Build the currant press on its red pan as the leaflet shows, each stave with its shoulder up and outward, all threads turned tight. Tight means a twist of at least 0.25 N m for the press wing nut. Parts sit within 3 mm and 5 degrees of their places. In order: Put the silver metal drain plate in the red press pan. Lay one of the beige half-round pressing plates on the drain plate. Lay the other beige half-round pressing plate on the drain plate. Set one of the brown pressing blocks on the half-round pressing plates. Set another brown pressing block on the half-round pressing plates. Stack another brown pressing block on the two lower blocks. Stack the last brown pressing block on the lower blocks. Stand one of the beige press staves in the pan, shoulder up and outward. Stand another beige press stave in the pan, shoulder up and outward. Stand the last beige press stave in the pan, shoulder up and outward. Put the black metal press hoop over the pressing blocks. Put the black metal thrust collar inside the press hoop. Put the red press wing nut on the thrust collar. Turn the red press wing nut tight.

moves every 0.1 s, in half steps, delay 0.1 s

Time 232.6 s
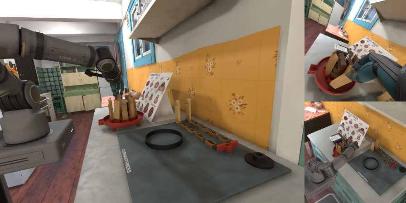C512 R458524418482594530532477592003t513531604i518547605m504548604e402476329

R490516538
R499512520500500500500
R501508508
hold
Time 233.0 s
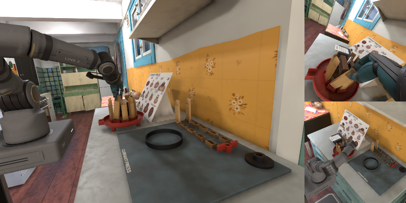C512 R456527424482594530532477592003t513531604i518547605m504548604e404475331

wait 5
R503500501
hold
hold
hold
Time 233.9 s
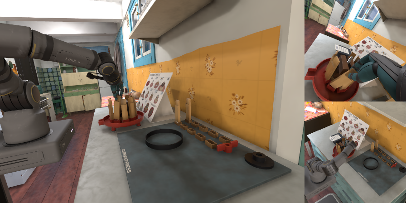C512 R457527424482594530532477592003t513531604i518547605m504548604e405475331

hold
R499498504499502503500
R499500509499502504500
R499504509
R500510506
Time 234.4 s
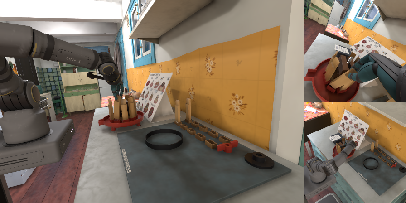C512 R456527425481594530533478592003t513531604i518547605m504548604e405474332

R501512502
R502512499
R504508499499502498500
R506504498498502494500
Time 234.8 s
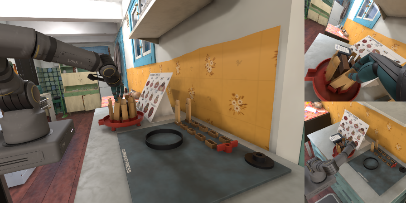C512 R456529426481593530533478592003t513531604i518547605m504548604e406475332

R498498501495502487500
R489496506493502479500
R481494513486502478500
R478496521481502477500
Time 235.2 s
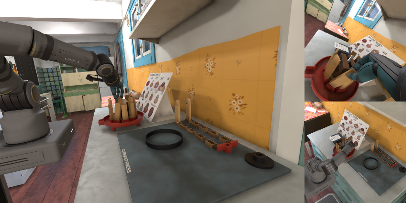C512 R456529426489596527533478592003t513531604i518547605m504548604e404473333

R477498525477502477500
R477500525479502476500
R482502519482502481500
R486502514488500485500
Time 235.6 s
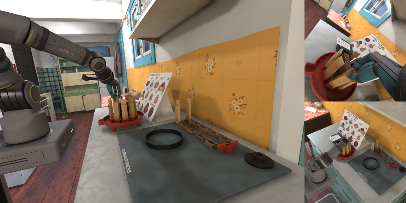C512 R452529430502599515531485594003t513531604i518547605m504548605e399464339

R492504507493500492500
R495504504
hold
hold
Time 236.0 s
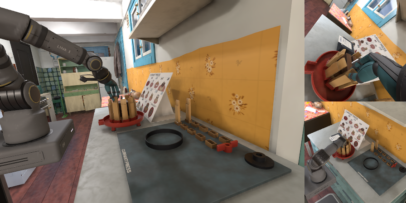C512 R451529431507599511531488594003t513531604i518547605m504548605e396459343

hold
R502506499
R502514499
R502520499
R500520500
R500514500
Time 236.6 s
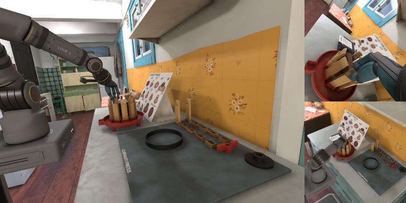C512 R451531431507599511531487594003t513531604i518547605m504548605e396459343

hold
hold
hold
Rt501505499i499496499m500499500
Rt500501500i500499500m500499500
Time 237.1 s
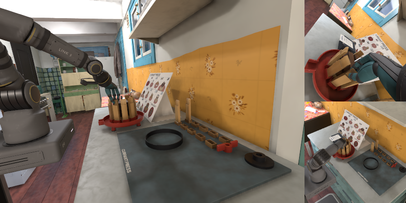C512 R451533431507599511531487594005t513530605i518547606m504548605e397460344

Rt500499500i500501500m500501500
Rt500498500i500502500m500502500
Rt500498500i500502500m500503500
Rt500497500i500503500m500503500
Rt500495500i500506500m500504500
hold
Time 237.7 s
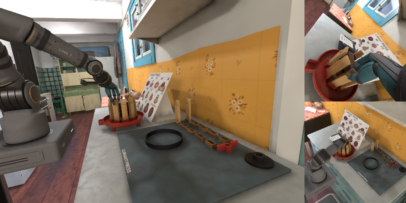C512 R451533431507599511531488594009t513528605i518550606m504551605e397460344

hold
hold
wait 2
R502490499
R502472499
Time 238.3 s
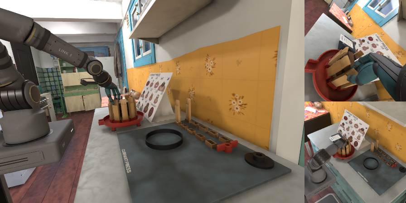C512 R451533431507599511531488594018t513524605i518555606m504554605e397460344

R517452494498506501500
R541438485498514501500
R577444478499526503500
R608462480499536503500
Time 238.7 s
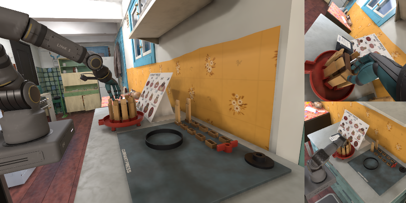C512 R453527430507599510533488594018t513524605i518555606m504554605e395459344

R631486487499544503500
R642500491497548503500
R645504495497550503500
R645504495498552501500
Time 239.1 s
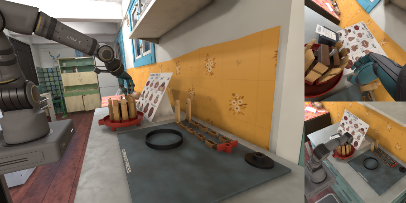C512 R472523427507599507554490584018t513524605i518555606m504554605e400455353

R645504496498552501500
R645506496498552501500
R645508496498550501500
R643510495498550501500
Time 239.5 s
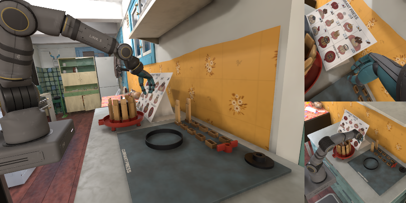C512 R497523426506600505576493564018t513524605i518555606m504554605e412455367

R639516497498548501500
R632522499498546501500
R606532500498538501500
R569540503499524498500
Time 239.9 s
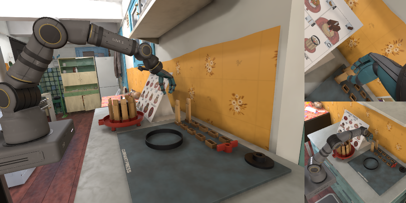C512 R520525426504600502591495541018t513524605i518555606m504554605e426464378

R535536502499512498500
R513524502
R504510501
hold
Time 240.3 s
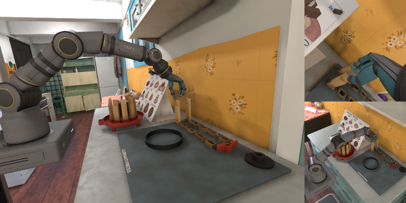C512 R529531426505600501595495531018t513524605i518555606m504554605e432472383

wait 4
R499500498
hold
hold
hold
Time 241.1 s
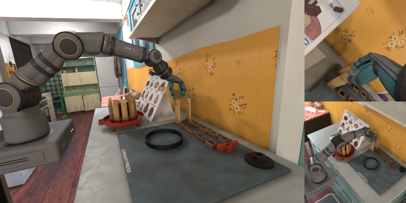C512 R529532426505600501595495531018t513524605i518555606m504554605e432472383

R499512496
R498524494
R498536494
R499534496
R499524498
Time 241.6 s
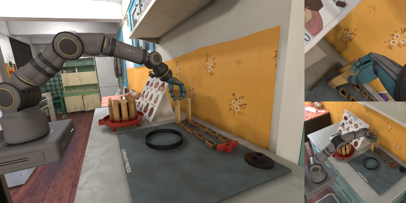C512 R529535425505600501595495531018t513524605i518555606m504554605e432472383

hold
R499502498
hold
hold
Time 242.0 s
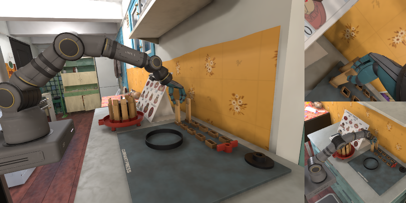C512 R529538425505600501595495531018t513524605i518555606m504554605e433473383

Rt500504500i500495500m500498501
Rt500506500i500493500m500496501
Rt500506500i500493500m500495500
R500500500t500506500i499493500m500494500
Rt500506500i499493500m500494500
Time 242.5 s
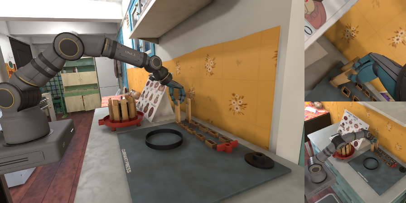C512 R529538425505600501595495531009t513529605i518549606m504551606e433472383

Rt500501500i500497499m500494500
Rt500504499i500495498m500499499
Rt501509496i500494497m500499498
Rt502516494i499494497m500499498
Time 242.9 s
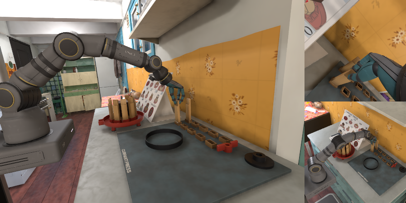C512 R529538425505600501595495531004t512528606i518545606m504546606e433472383

Ri499494497
R499498498t502514495i499494497m500498499
R497484497i500494497
R492466496i500494497
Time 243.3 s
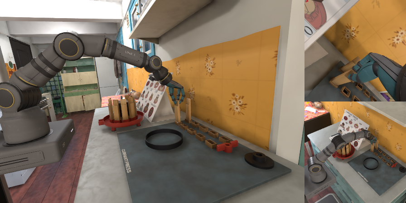C512 R528538425505600501595495531003t512529605i517544606m504546605e433472383

R490440495500502500500
R485418499499506498500
R467402510497516497500e458454509
R445398524495524498500e440442524
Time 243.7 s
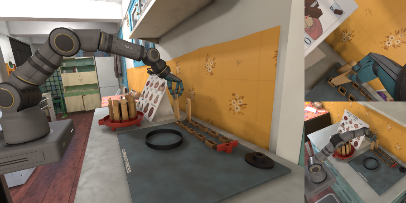C512 R527528425506600501596494529003t512529605i518543606m504547605e430469383

R415410541492530496500e423434534
R395426551490532497500
R382440555490534497500
R378446557490534497500
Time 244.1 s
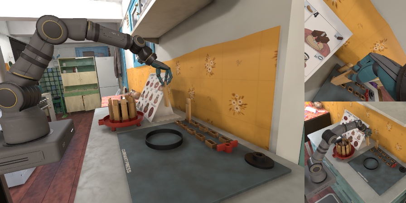C512 R513514431507600496599493513003t511529605i518543606m504547605e418459387

R378450557490534497500
R376450557491534499500
R376450557489534500500
R377448559490534502500t504514496
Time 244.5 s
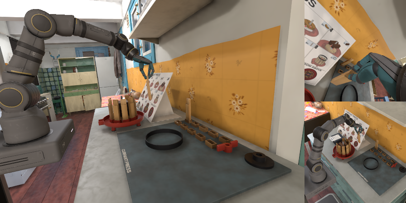C512 R489504442508599489599491491003t511529605i518543606m504547605e403451393

R377450559490534502500
R379450559490534502500
R379450559490534502500
R377450559488534502500
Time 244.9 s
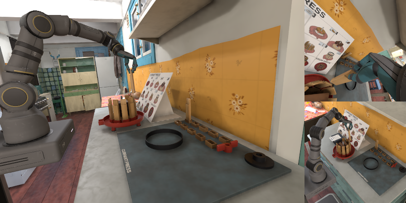C512 R471496450505598483596490475003t512529605i518543606m504547605e400451396

R377458559488536502500
R381476558489536504500
R404526545491532503500
R433578533491526505500
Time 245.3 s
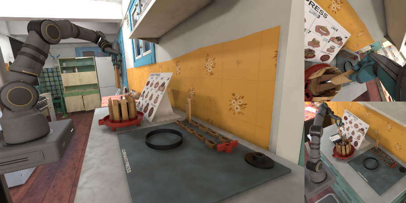C512 R451490460501597477589489456003t512529605i518543606m504547605e399454405

R464620517492520503500
R486636507495514504500
R496636501496510501500t504515495
R501628497499508503500e526524520
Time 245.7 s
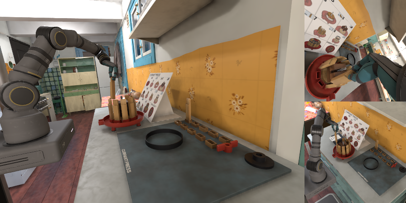C512 R444509464496596473584488447003t512529605i518543606m504547605e401458412

R504602494
R510572492501504502500
R510538492
hold
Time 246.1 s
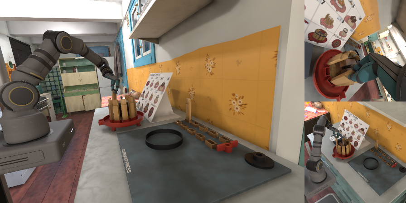C512 R445526463495596472582488444003t512529605i518544606m504547605e404461415

hold
hold
hold
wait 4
R508498493500518500500
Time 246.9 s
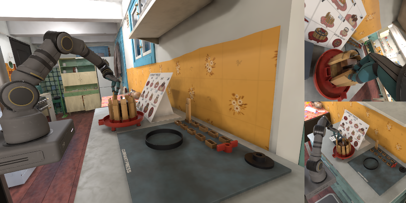C512 R445527463495596472582489444003t512529605i518544606m504547605e405462415

R513498489501534502500
R513498489501532502500
Rt505515495i499495497
R502504495500506500500
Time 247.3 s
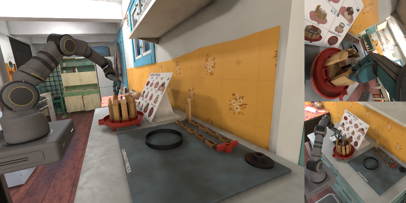C512 R446527462490596474573489432003t512529605i518544606m504547605e407464417

R501510497
R502514499
R502512499
R504506499503500501500
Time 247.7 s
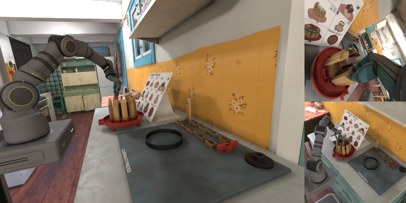C512 R447528462490596474572489431003t513529605i517544606m504547605e407465418

R506504498507500502500
R504502492514500497500
R499500485520498491500i500494497m500499500
R492498477525498487500
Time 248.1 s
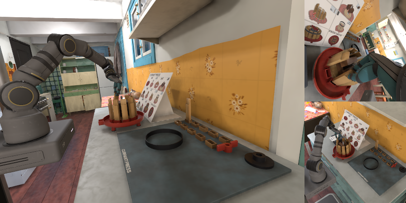C512 R447528462490597478572492431003t513529605i517544606m504547605e407464417

R488498472527498486500
R485500471527500486500
R487502471525500487500
R489504474521500488500
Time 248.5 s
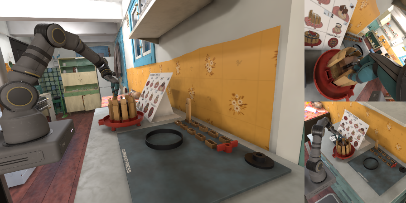C512 R445528458500600495572497431003t513529605i518544606m504547605e401455406

R493506479516500492500
hold
R500506494
R501504497
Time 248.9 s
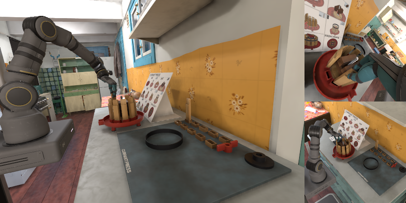C512 R444529455504600502572499430004t514529605i518544606m504547605e398452402

Rt501515495i499494497
hold
hold
R502492499
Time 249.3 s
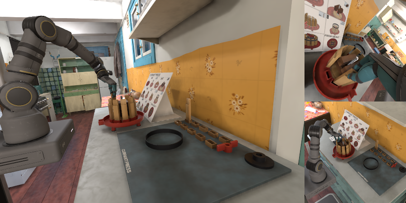C512 R444529455503600502572499430004t514529605i518544606m504547605e398452402

R503482501497500503500
R506482511488500507500
R510490522475500513500
R512500532466502517500
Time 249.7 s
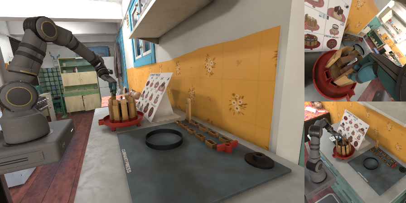C512 R444527456501600499572498430004t514529605i518544606m504547606e398452402

R513506536462502518500
R510506528467502516500
R507504521475500513500
Rt500515495i500495498m500498499
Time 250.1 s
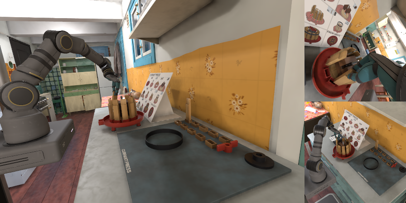C512 R446527461491597478572491431004t514529605i518544606m504547606e405461414

hold
hold
hold
R502500495509500495500
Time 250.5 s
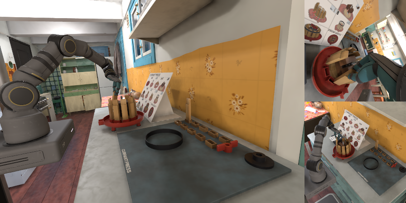C512 R446527462489596474572490431004t513529605i518544606m504548606e407465417

R503502490516498492500
R503500490516498492500
R502500493
R501504497
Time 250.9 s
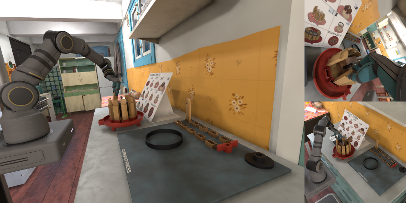C512 R446528461493598481572492431004t513529605i518544606m504548606e406462414

R502512499
R502514499
R502512499
R504506501503500501500
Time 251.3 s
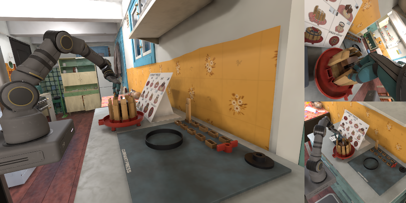C512 R446530461493598482572492431004t513529605i518544606m504548606e406462414

R506502500506500500500
R504498494514500497500
R499494485520500491500
R492494477525500487500
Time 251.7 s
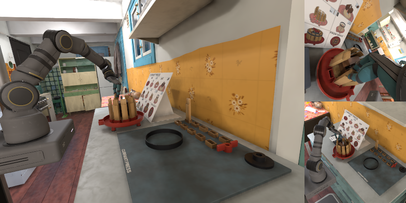C512 R447530461494599486572495431004t513529605i518544606m504548606e406461414

R489494474527500486500
R486498473527500486500
R486500473525500487500
R489502474519500489500
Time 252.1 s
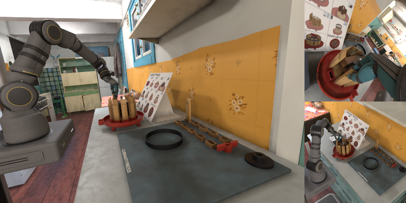C512 R445529458502600502572500431004t513529605i518544606m504548606e400454406

R493504479514500493500
R498506488
R500508494504500499500
Rt503515495i499495497m500496498
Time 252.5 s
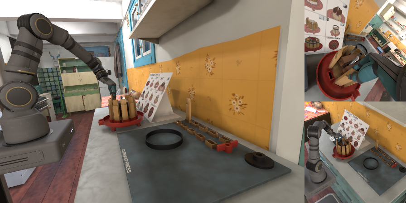C512 R444530455507599510572502431003t512530605i518544606m504548606e395451400

hold
hold
R502494499
R501486502495500504500
